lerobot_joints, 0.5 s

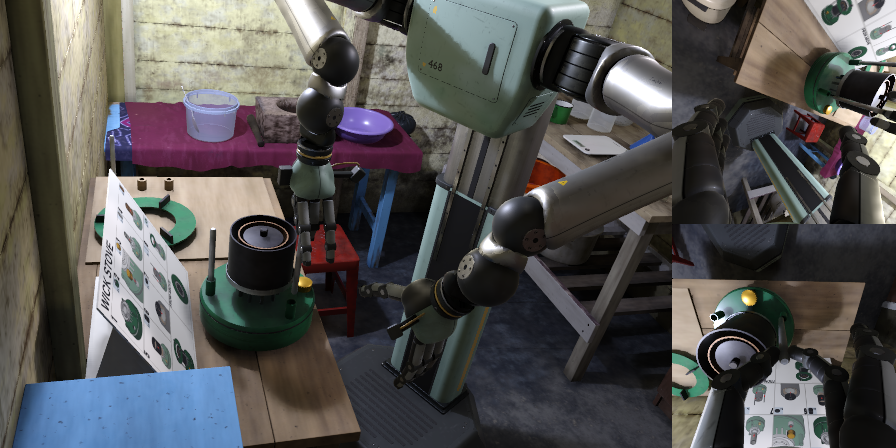R joints 106 8 -114 94 -67 14 109, 508 -1 263, 0 0 -100, 40 92 0, 6, tips 0 -13 144, 23 80 144, 0 11 147, -23 89 140. L joints 100 55 -124 92 -44 32 -141, 543 248 224, -4 -55 -84, -7 -83 55, 126, tips 0 76 145, 23 -74 146, 0 -74 147, -23 -74 146. Torso joints 834. Base. Camera 1170 642 846, -65 -56 -52, -71 69 14
{"right_j1.pos": 105.8, "right_j2.pos": 8.2, "right_j3.pos": -114.0, "right_j4.pos": 94.4, "right_j5.pos": -66.9, "right_j6.pos": 13.6, "right_j7.pos": 109.5, "right_grip.pos": 5, "right_thumb_x.pos": 0.0, "right_thumb_y.pos": -12.8, "right_thumb_z.pos": 144.5, "right_index_x.pos": 23.0, "right_index_y.pos": 80.3, "right_index_z.pos": 144.4, "right_middle_x.pos": 0.0, "right_middle_y.pos": 10.9, "right_middle_z.pos": 146.5, "right_ring_x.pos": -23.0, "right_ring_y.pos": 89.0, "right_ring_z.pos": 140.0, "left_j1.pos": 100.2, "left_j2.pos": 54.5, "left_j3.pos": -123.7, "left_j4.pos": 91.8, "left_j5.pos": -43.7, "left_j6.pos": 32.1, "left_j7.pos": -140.9, "left_grip.pos": 100, "left_thumb_x.pos": 0.0, "left_thumb_y.pos": 75.6, "left_thumb_z.pos": 144.9, "left_index_x.pos": 23.0, "left_index_y.pos": -73.7, "left_index_z.pos": 146.5, "left_middle_x.pos": 0.0, "left_middle_y.pos": -74.0, "left_middle_z.pos": 146.5, "left_ring_x.pos": -23.0, "left_ring_y.pos": -73.9, "left_ring_z.pos": 146.5, "t1.pos": 833.7, "forward.pos": 0.0, "left.pos": 0.0, "turn_left.pos": 0.0}

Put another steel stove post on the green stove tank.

{"right_j1.pos": 104.1, "right_j2.pos": 10.6, "right_j3.pos": -114.4, "right_j4.pos": 97.2, "right_j5.pos": -64.0, "right_j6.pos": 8.7, "right_j7.pos": 110.0, "right_grip.pos": 0, "right_thumb_x.pos": 0.0, "right_thumb_y.pos": 0.1, "right_thumb_z.pos": 138.6, "right_index_x.pos": 23.0, "right_index_y.pos": 80.0, "right_index_z.pos": 144.6, "right_middle_x.pos": 0.0, "right_middle_y.pos": -9.3, "right_middle_z.pos": 136.3, "right_ring_x.pos": -23.0, "right_ring_y.pos": 89.9, "right_ring_z.pos": 139.6, "left_j1.pos": 100.2, "left_j2.pos": 54.6, "left_j3.pos": -123.7, "left_j4.pos": 91.7, "left_j5.pos": -43.7, "left_j6.pos": 32.2, "left_j7.pos": -141.0, "left_grip.pos": 100, "left_thumb_x.pos": 0.0, "left_thumb_y.pos": 75.7, "left_thumb_z.pos": 144.9, "left_index_x.pos": 23.0, "left_index_y.pos": -73.9, "left_index_z.pos": 146.9, "left_middle_x.pos": 0.0, "left_middle_y.pos": -73.4, "left_middle_z.pos": 146.9, "left_ring_x.pos": -23.0, "left_ring_y.pos": -74.6, "left_ring_z.pos": 146.7, "t1.pos": 833.7, "forward.pos": 0.0, "left.pos": 0.0, "turn_left.pos": 0.0}
